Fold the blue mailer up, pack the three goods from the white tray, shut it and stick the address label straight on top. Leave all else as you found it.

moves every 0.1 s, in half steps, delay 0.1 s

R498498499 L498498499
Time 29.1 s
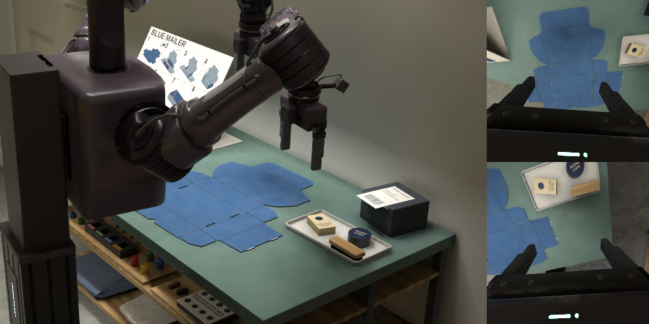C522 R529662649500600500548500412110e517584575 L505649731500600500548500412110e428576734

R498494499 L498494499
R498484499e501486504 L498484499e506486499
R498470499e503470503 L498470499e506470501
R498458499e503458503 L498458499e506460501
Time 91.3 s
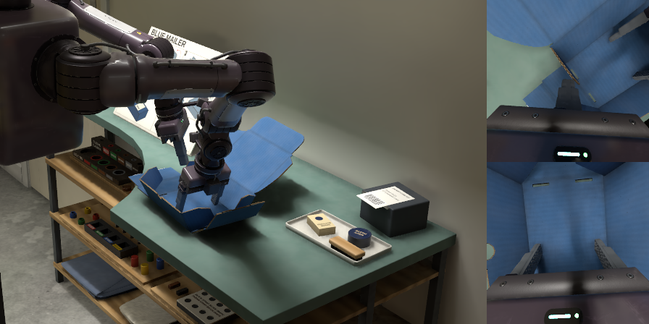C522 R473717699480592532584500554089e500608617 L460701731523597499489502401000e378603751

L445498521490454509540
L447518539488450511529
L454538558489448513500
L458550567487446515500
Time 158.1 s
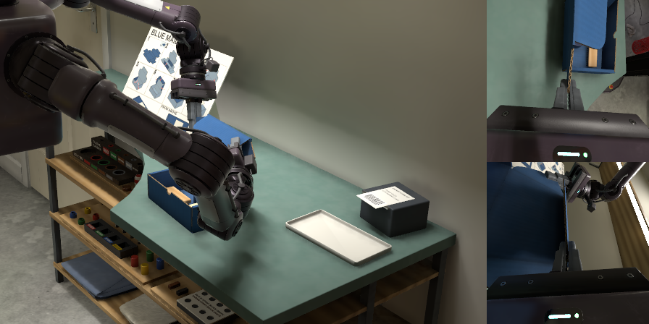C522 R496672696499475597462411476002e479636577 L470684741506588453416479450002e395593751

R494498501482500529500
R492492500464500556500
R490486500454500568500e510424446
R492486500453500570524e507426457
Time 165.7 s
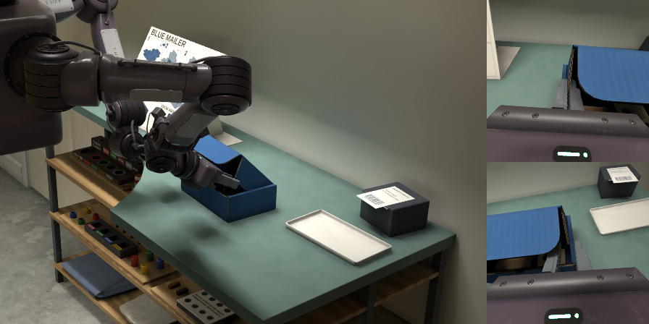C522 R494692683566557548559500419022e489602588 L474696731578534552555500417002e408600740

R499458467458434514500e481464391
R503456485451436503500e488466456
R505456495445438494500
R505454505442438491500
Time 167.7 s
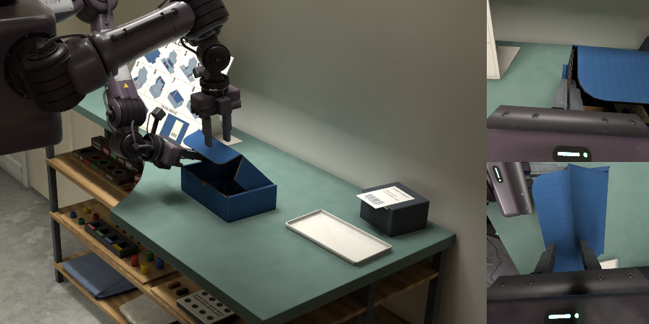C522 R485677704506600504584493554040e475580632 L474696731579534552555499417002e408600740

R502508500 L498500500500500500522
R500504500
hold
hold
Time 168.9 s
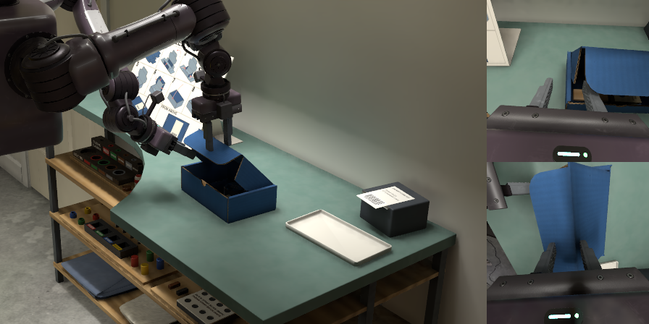C522 R485679705506600504584493554040e475581633 L464691732568563538548501412057e383589757

L505492530506568544500e413500530
L518498527513574540500e453518517
L521502522513574538516e484528510
L526508515508578533500e505538505
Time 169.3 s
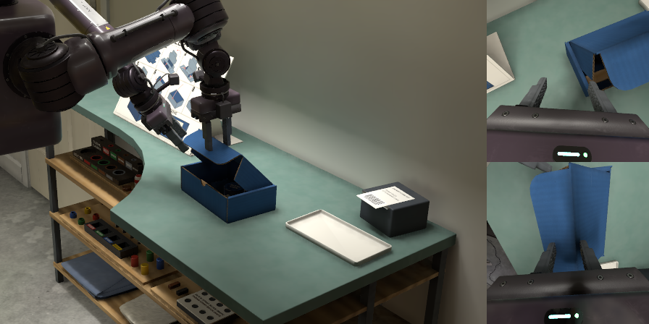C522 R485679705506600503584493554040e475581633 L465690739556582511497515401077e371591762

L527514508502582528500e534528494
L525518500495582524500e560514484
L527520494492580520500e585504470
L529530485491568516500
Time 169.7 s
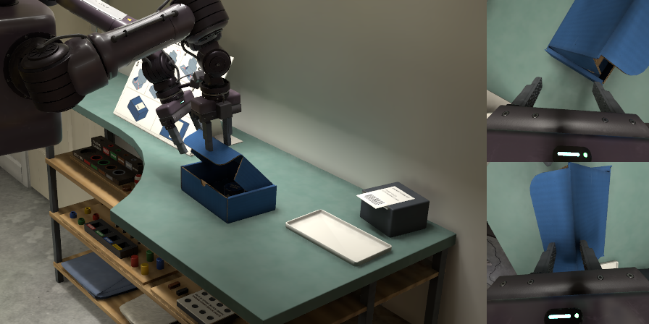C522 R485679705506600503584493554040e476581633 L471694741536592482439508421086e382595759

L530536479493554512500
L518530481497530507500e562532465
L506520488500510502500e526530488
L498514492e511520495
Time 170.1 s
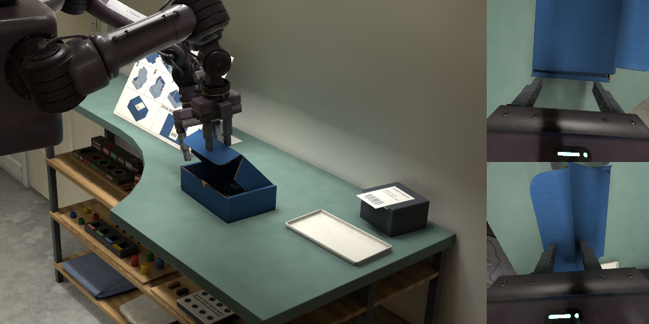C522 R486679705506600504584493554040e476581633 L476702737520593469416500446086e394600752

L497514497
L497518497
L497522497
hold
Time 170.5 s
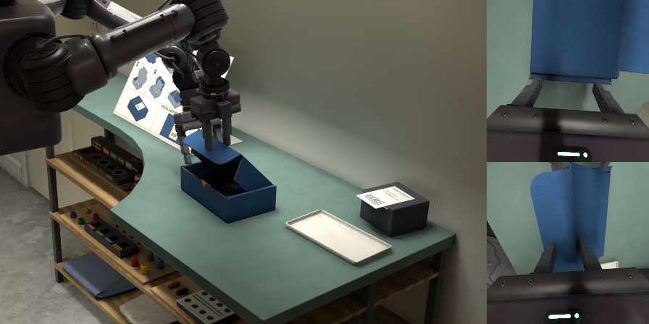C522 R485679705506600504584493554040e475581633 L476702737521592468416501446086e394601752

hold
R504510499503500497500
R504518501506502490500
R504522501509502488500
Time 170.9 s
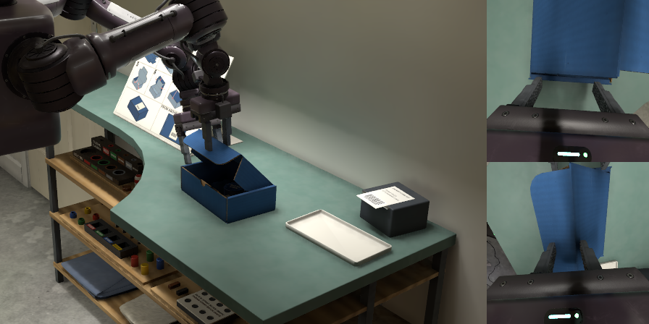C522 R485680705508600505584490554040e476582632 L476702737521592468416501446086e394601752

R504522501511500487500
R506524501509500488500
R507526503507500488500
R507526503507500488500
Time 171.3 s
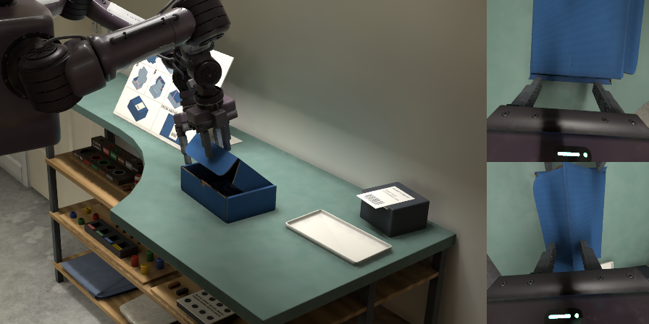C522 R486685705518598512582479553040e477584631 L477702737521592468416501446086e394601752

R504526501509500488500
R501526498509500486500
R499528496511502485500
R499528496511502485500e499508506
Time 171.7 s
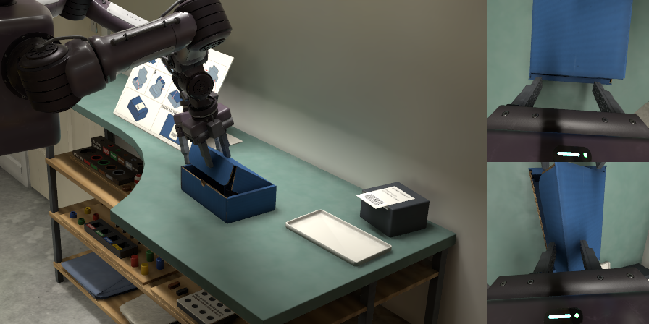C522 R485690705528594518579467551041e478586630 L477702737521592468416501446086e394601752

R499526496511500485500
R497524497509500486500
R497522497507500488500
R499514496
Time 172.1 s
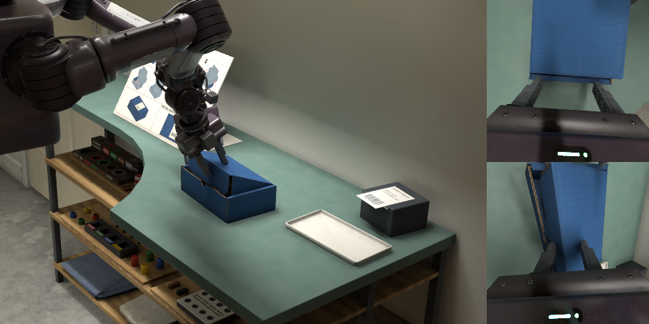C522 R484695704539589525575454548041e478588632 L477702737521592468416501446086e395601752

hold
hold
R490504492499500502521
R480508484499500504500
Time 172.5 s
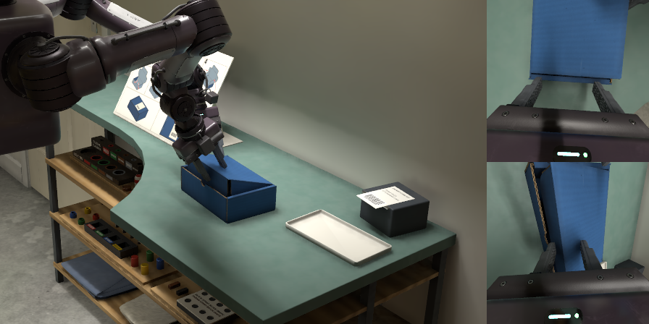C522 R483696704539588525574453548041e478588632 L477702737521592468416501446086e394601752

R482512486496500507500 L496522499503498503500
R490514492494500510500
R495516495496500507500
R497516497
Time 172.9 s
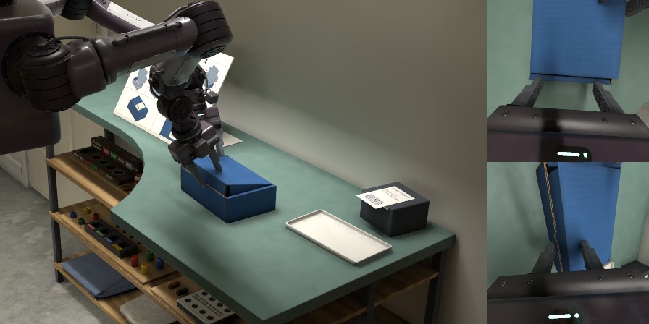C522 R481699702535591523576458549059e478590632 L477702737521592468416501446086e394601752

R497518497
R497522497
R500520498
R500518498
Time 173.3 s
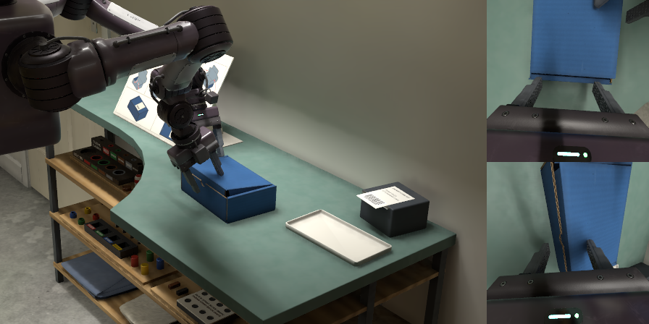C522 R480703701535591522577459549062e478593632 L477702737521592468416501446086e394601752

R502516500
R502516500
hold
hold
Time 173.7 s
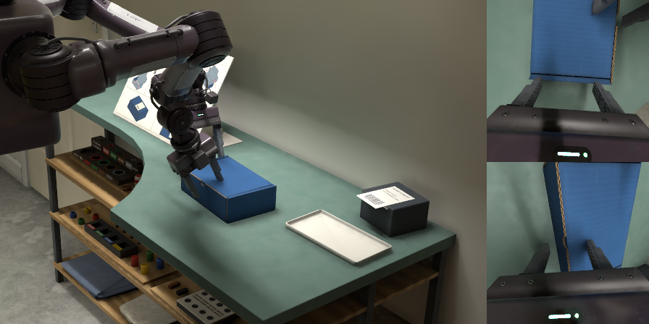C522 R480705701535591523577458549062e478594633 L477702737521592468416501446086e394601752

hold
R497456495499500502500 L485478514503500503500
R495412487500496502464 L469436528502496501460
R506412472511476493500 L442426524499472494460
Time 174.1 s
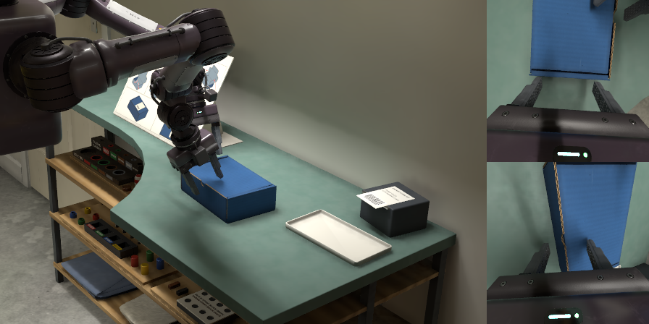C522 R480697700534591523576459550062e480589629 L474696741521593468416500445086e390597755

R512438452520454487500e540466380 L408446511495448489460
R520458444524444486500e544494344 L396466502494436485460e338506544
R528468444525440486500 L399478497493432485464e341514522
R536476444527438485500 L401486498491432486500
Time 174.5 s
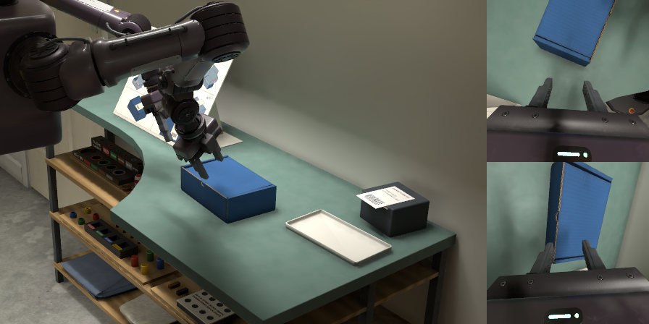C522 R485686688527581553543441569027e487584598 L450687743545587481454504411039e355597765

R537476446527438485500 L399488499490430484500
R543472453529446485500e478538353 L403486498493434485500
R565470469539470483500e473568373 L421488498493450489500
R594472480545498481500e472584406 L448494498496466493500
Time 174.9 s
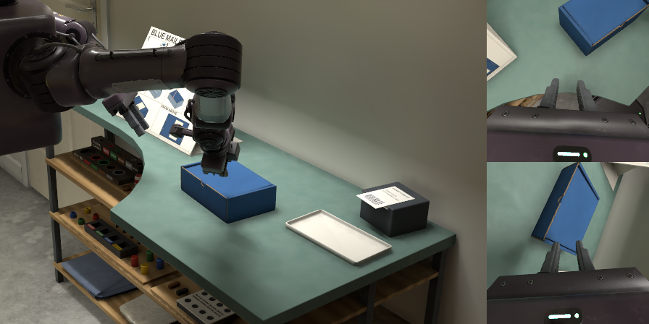C522 R494680680516565575515424563026e482593565 L433685743557582497494501400030e324603759

R616476494545526483500e482580449 L477500499499484496500e472506486
R623480500542548486500e493574485
R618488493526568488500e508552519 L500500502500500500500
R607496485512580491500
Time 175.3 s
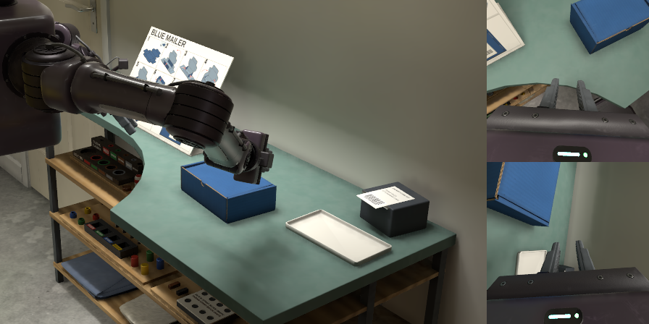C522 R520677678548540578520408534026e480607560 L431685743559581501501501400030e319604757

R599492483509584494500
R584496483507576494500
R547496489505544497500
R512498497502516500500
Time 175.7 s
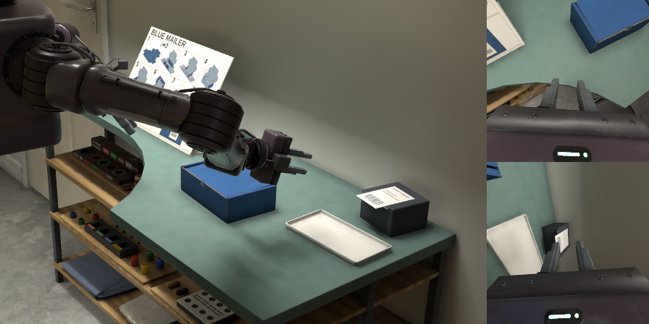C522 R537676675581534548530406517026e484613570 L430685743559581501501501400030e319604757

hold
hold
hold
hold
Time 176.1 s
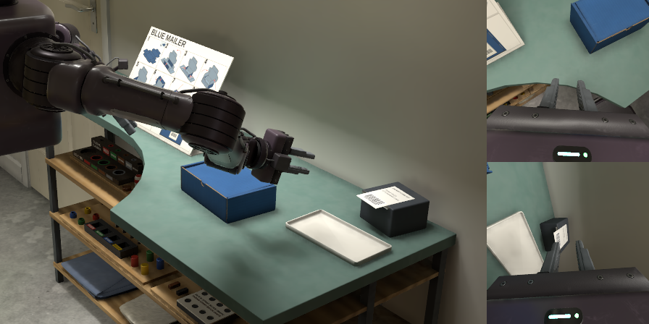C522 R537676675582534546530406517026e484613571 L430685743559581501501501400030e319604757

L502500501
R500500500
hold
hold
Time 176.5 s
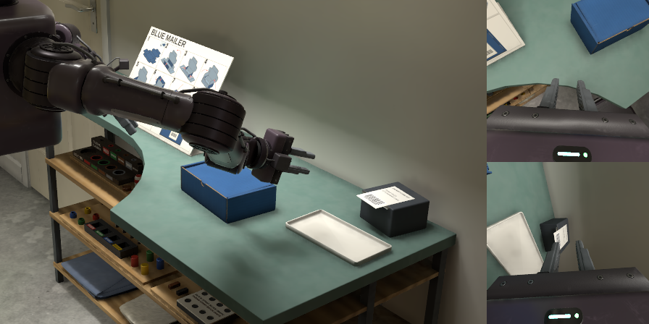C522 R538676675582534546530406517026e484613571 L431685744559581501501501400030e320604757

hold
B504498499
B513494497
B525489494
B535485492
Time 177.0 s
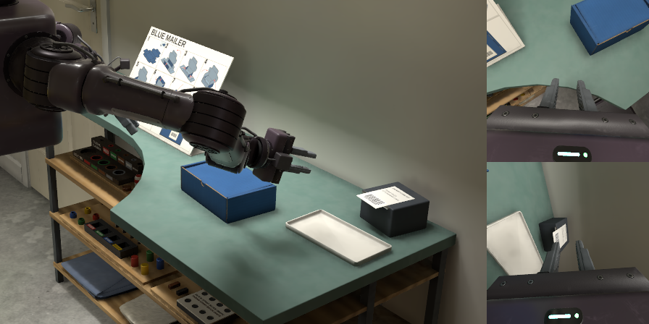C522 R541675675582534546530406516026e490613571 L434684744559581501501501400030e327604759

B539483491
B536484491
L495498497 B528487493
B516493496
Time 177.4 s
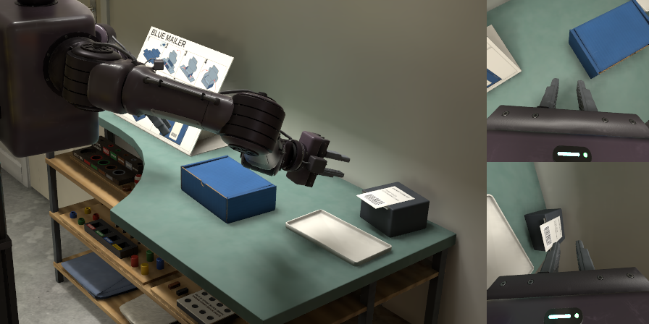C522 R562677673583535543531406516026e505613571 L457686745558581499498501400030e347604762

R485490495 L487494497500500498500
hold
hold
L502502501
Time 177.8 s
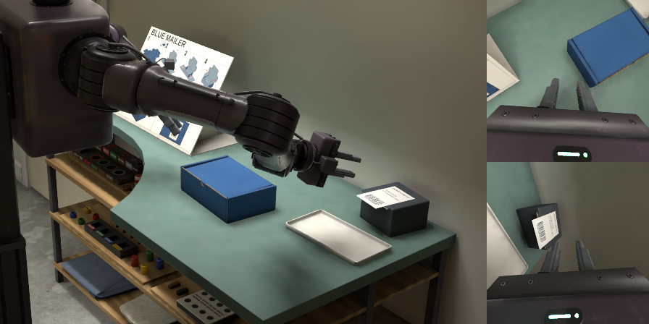C522 R562675672583534543530406515026e505613570 L458684745559581499498501400030e347604762

hold
hold
hold
hold
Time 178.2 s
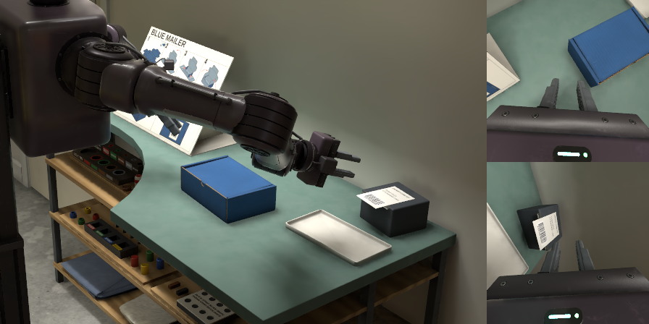C522 R563676672583535543531406516026e506613571 L459685745559581499497500400030e348604763

hold
hold
R502532500503500493500
R506564499507498488500
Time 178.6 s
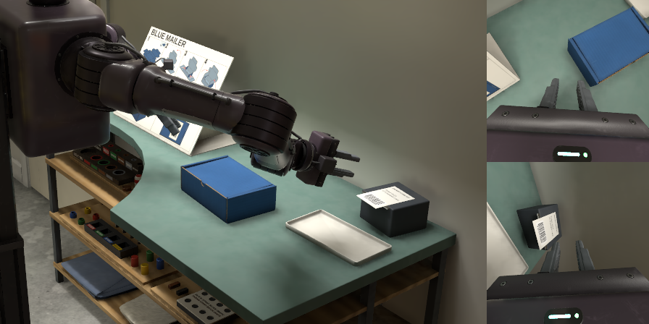C522 R563676672584533543530406515026e506614572 L458685745559581499498500400030e348604763

R506574499509498486500e503554551
R508566500509500484500e497560550
R518564506508500482500e490570556
R525556513508500482500e482578555
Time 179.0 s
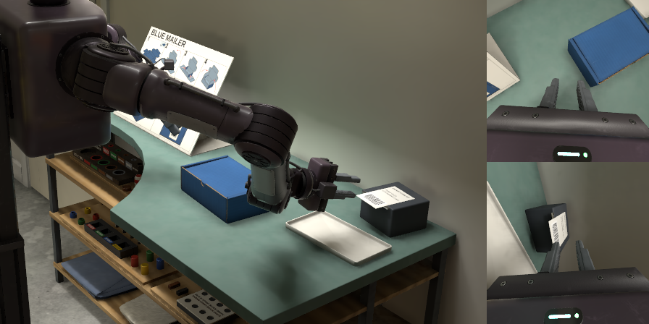C522 R565692673586522546519402510026e506627584 L458685745559581499498500400030e348604763

R528536516506500488500
R528514516503500497497
R527502512
R520502508
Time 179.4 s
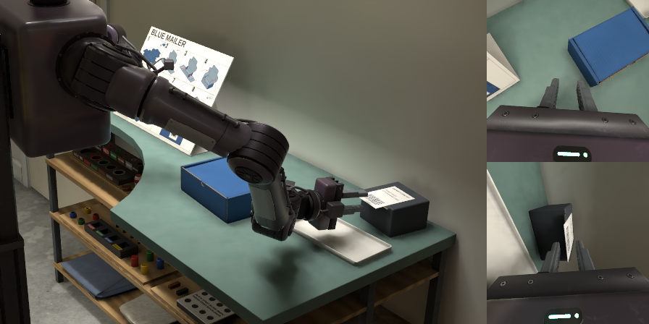C522 R572699677587514546512401506026e504634590 L458685745559581499498500400030e348604763

R511500504
hold
hold
R500498498500500500477
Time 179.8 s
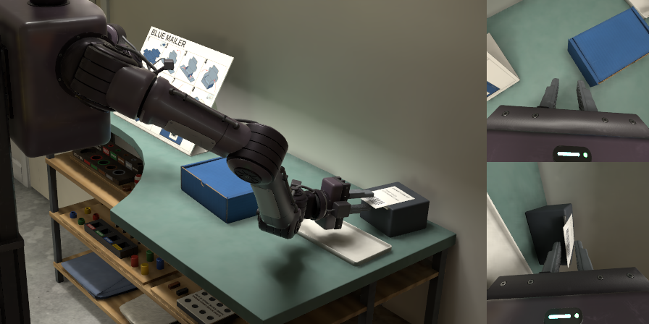C522 R574699677587514546513401506023e504635591 L458685745559581499498500400030e348604763

R500498498
hold
hold
hold
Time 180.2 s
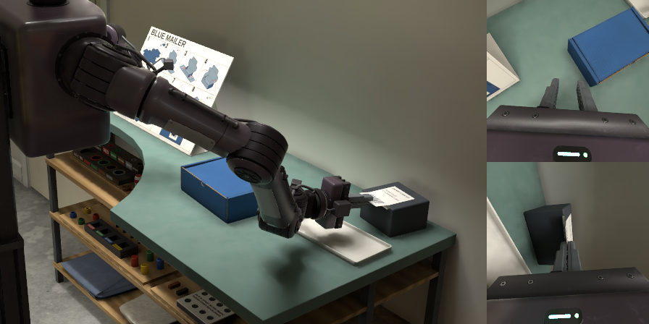C522 R574699677588514546512401506000e504635591 L458685745559581499498500400030e348604763

hold
R486480491500500498500
R472454484501500498500
R458430477502500500500
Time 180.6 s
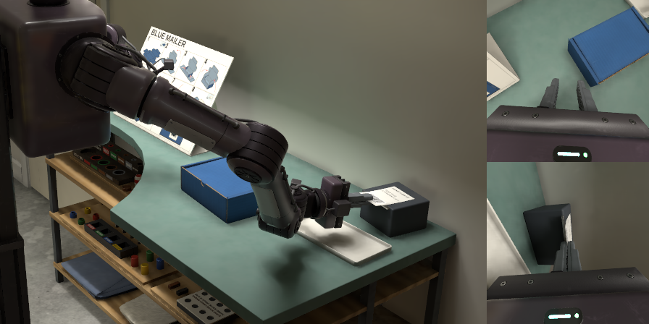C522 R572696677588513546511401506000e505632588 L459685745559581499498500400030e348604763

R446424478e508456453
R425442495499498502500e507470478
R408470517e504492507
R399488532498496500500e496526526
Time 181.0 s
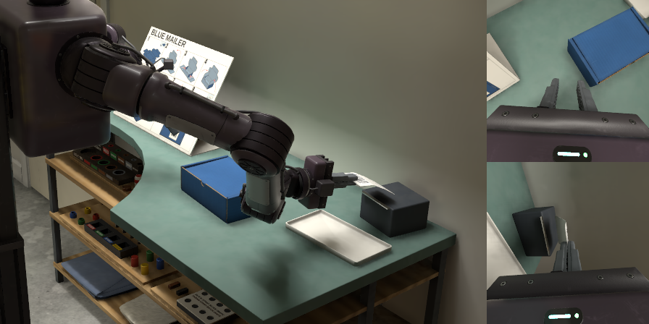C522 R558683675587514547513401507000e506626582 L458685745559581499498500400030e348604763

R394496539500496500500e488548538
R392500537500496502500e480562537
R392500537e467578534
R395500534500498500500e456586533
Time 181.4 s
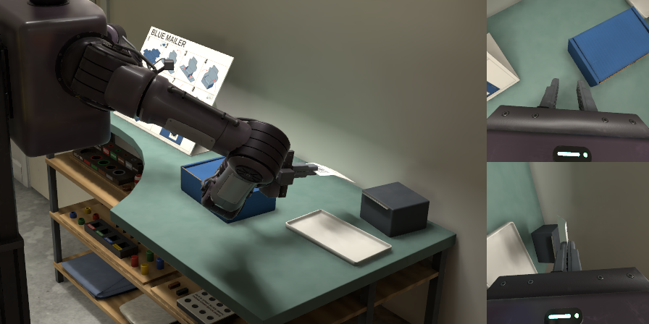C522 R536682683585516549514401508000e502639589 L458685745559581499498500400030e348604763

R399500534500496500500e435598519
R396498536e407612505
R393498535500496500500e384612506
R391500535e380596513
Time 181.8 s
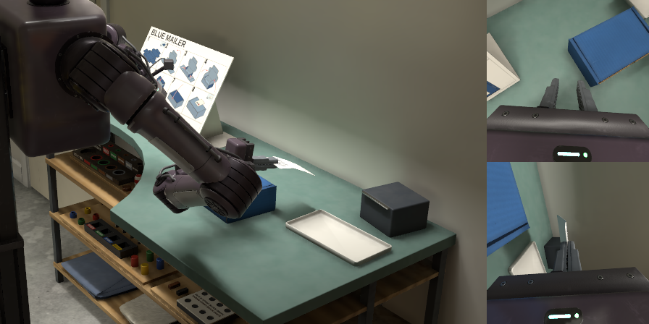C522 R513682692584517551515401509000e483661592 L458685745559581499498500400030e348604763

R393498535e382576523
R395498534500496500500e387558528
R397498534e389542526
R427498523e418524519
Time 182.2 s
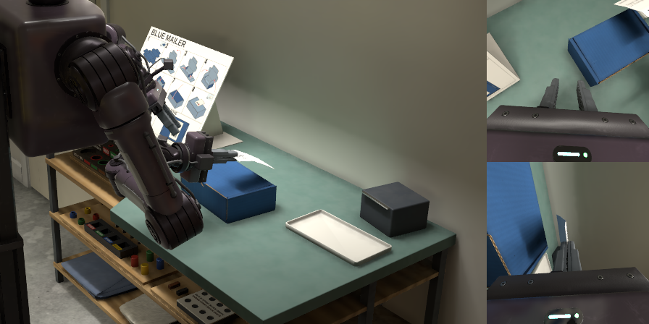C522 R490682701583518553515402510000e457675598 L458685745559581499498500400030e348604763

R469498507e465508508
hold
R501500498
L501498498
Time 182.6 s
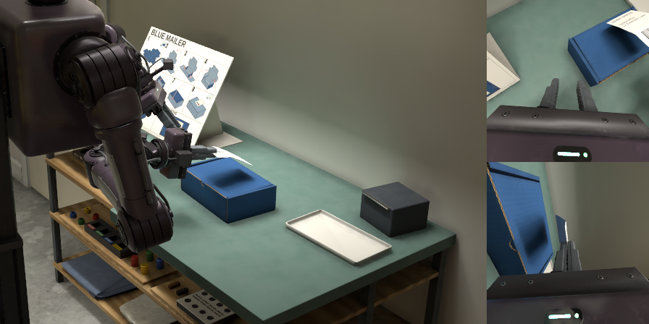C522 R484682703583518554515402510000e453676599 L458685745559581499497500400030e349604763

R501502498501498498500 L527496492500506498500
R504508499e494502493 L566496483499514496492
R508514498503500497500e486504493 L588498472499518496500
R508516498503502495500e487504495 L592498464499516496500
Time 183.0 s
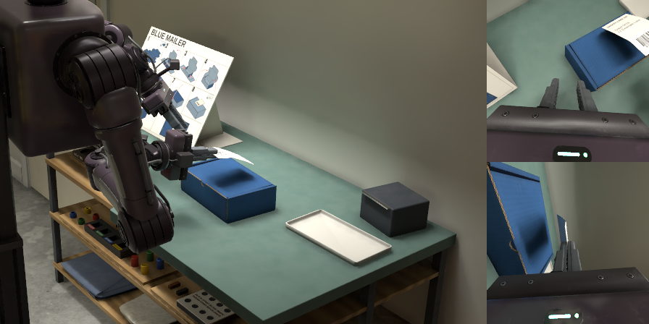C522 R484683704582516554513401509000e451677597 L468685743560580494491500400030e362602767

R505514497503500495500e487502495 L585502452501510496500
R500516498e484502493 L580508436
R497518497501500498500e483502496 L574510430
R499520496501500498500e483504496 L572510430500500500500
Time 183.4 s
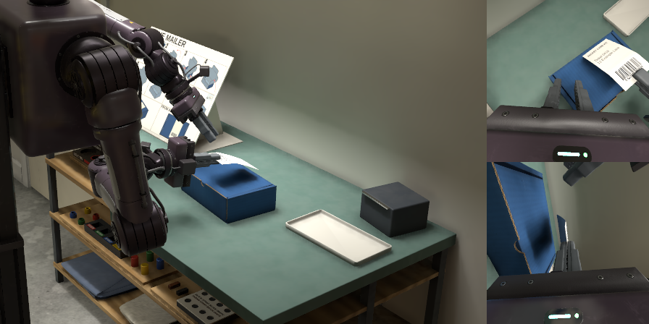C522 R485687704583513554511401507000e448677596 L487686731561579490484500401022e386601769

R499518496501500498500e485504495 L569512433
R498520499501500498500e485502497 L567512435
R500522498e479502497 L552520449
R500528498502500500500e472502496 L530530469
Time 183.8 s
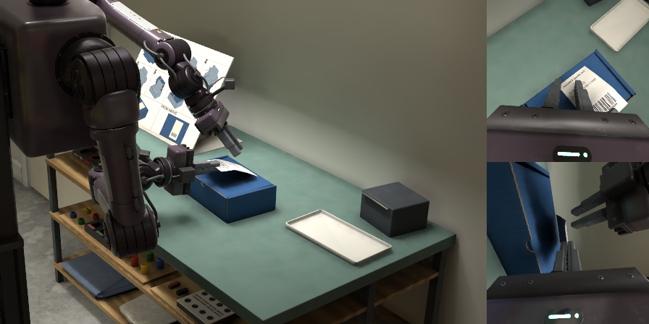C522 R485692704583511554509401506000e444678595 L502690717561579490484500401022e406603764

R497528497e477502497 L509536488
R496522499 L501532496
R498514499 L498528499
R500506498 L500522498
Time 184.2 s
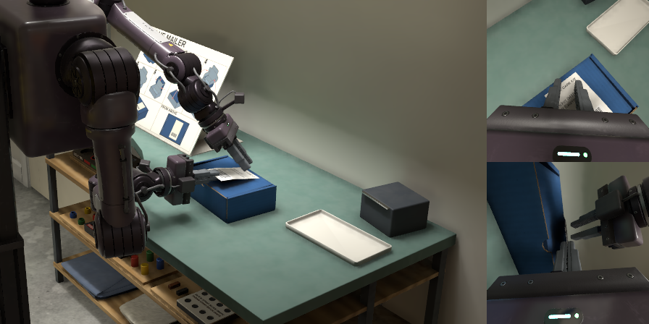C522 R485697704583510554509401506000e440678595 L504697714561579490484500401022e409607762

L499518496
R500500498 L500514498
L498514499
hold
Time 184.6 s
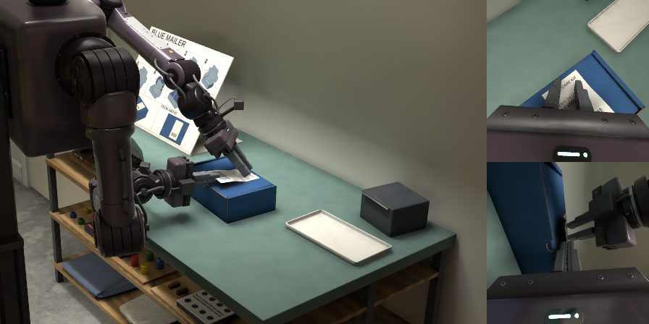C522 R485698704583511554509401506000e440678595 L504700714562578490484500401022e409609762

hold
R500498498500500500514
hold
hold
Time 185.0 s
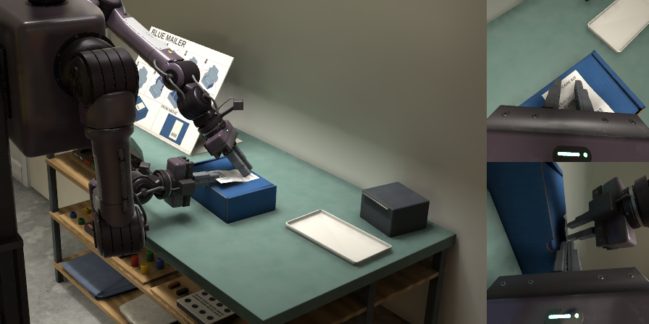C522 R485698704583511554509401506000e440678595 L504700714562578490484500401022e409609762

hold
hold
hold
R497498497
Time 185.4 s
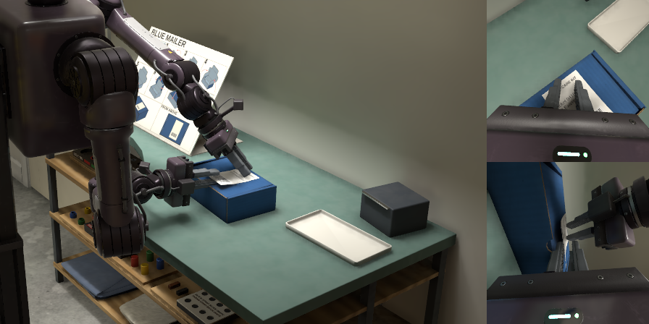C522 R485698704583510554509401506014e440678595 L504700714562578490484500401022e409609762

R490492490
R475488479
R453488466e453498466
R441488450500498502532e434492443
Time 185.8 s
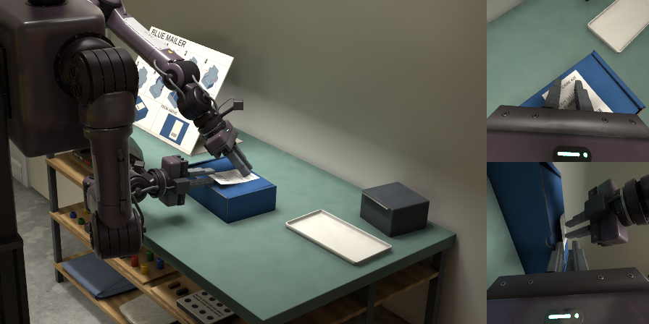C522 R479696700583511554509401506014e436678591 L504700714562578490484500401022e409609762

R454482435497490505500e470486417
R472476424494484508500e518478399
R480476421492482510500
R484478432492484510500
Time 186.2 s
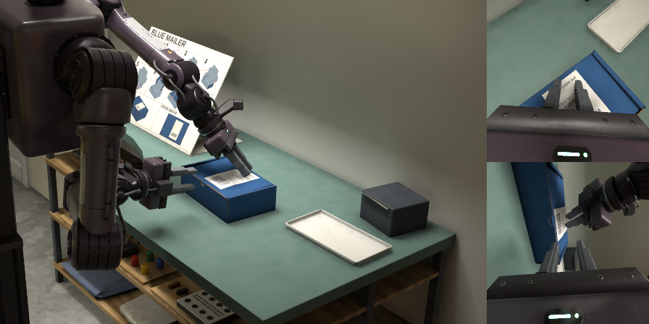C522 R471692684577518562514402511044e435673570 L504700714562578491484500401022e409609762

R490488463
R498496490
R500500500
hold
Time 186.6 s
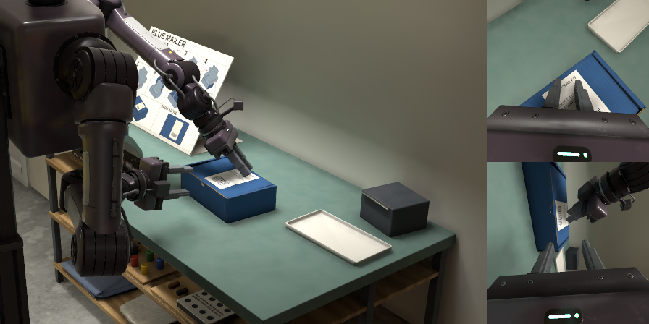C522 R469690680574521564516402514046e437670564 L504700714562578491485500401022e409609762

hold
hold
R501500496
R503500495
hold
